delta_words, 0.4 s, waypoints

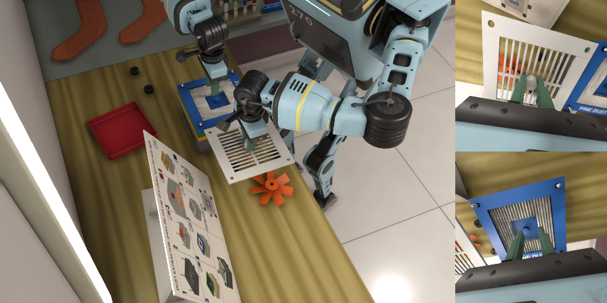R -42 1084 1021, -1 100 0, -38 -1 92, 29. L 59 1082 818, 0 100 1, -37 -1 93, 22. Base. Camera 1240, 0 81 59, 100 0 0

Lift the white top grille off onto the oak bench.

R right 13 down 3 near 8 tipaway 0 L right 59 down 32 near 129 tipaway 0 close 22 B500500500
